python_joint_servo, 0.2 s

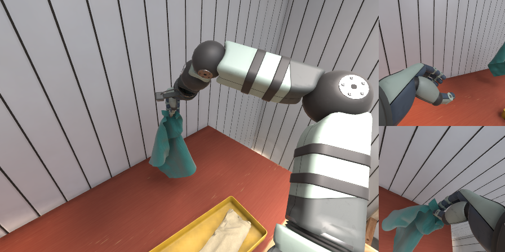R joints 161 49 39 98 64 -6 -28, 537 -359 1259, 17 5 -98, 93 -34 14, 0, tips 16 35 103, 17 48 105, 6 46 105, -11 41 102. L joints 90 92 74 123 7 -15 -45, 448 221 1088, 7 -84 -53, -97 7 -23, 36, tips 13 -15 104, 18 -64 106, 3 -63 105, -11 -64 102. Torso joints 802. Base. Head -42 34. Camera 119 -59 1554, 61 -56 -56, -67 -74 0
right.servo_j([2.811, 0.854, 0.674, 1.711, 1.115, -0.107, -0.489])
right.gripper.move(0.000)
right.move_thumb(0.016, 0.035, 0.103)
right.move_index(0.017, 0.048, 0.105)
right.move_middle(0.006, 0.046, 0.105)
right.move_ring(-0.011, 0.041, 0.102)
left.servo_j([1.578, 1.606, 1.299, 2.143, 0.117, -0.264, -0.791])
left.gripper.move(0.036)
left.move_thumb(0.013, -0.015, 0.104)
left.move_index(0.018, -0.064, 0.106)
left.move_middle(0.003, -0.063, 0.105)
left.move_ring(-0.011, -0.064, 0.102)
torso.move(0.802)
base.move(0.000, 0.000, 0.000)
head.move(-0.735, 0.593)

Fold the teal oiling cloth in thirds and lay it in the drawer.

right.servo_j([2.808, 0.815, 0.716, 1.757, 1.104, -0.130, -0.435])
right.move_thumb(0.018, 0.069, 0.081)
right.move_index(0.016, 0.024, 0.093)
right.move_middle(0.004, 0.035, 0.099)
left.servo_j([1.550, 1.605, 1.265, 2.136, 0.056, -0.276, -0.769])
left.move_index(0.018, -0.064, 0.105)
left.move_ring(-0.011, -0.065, 0.102)
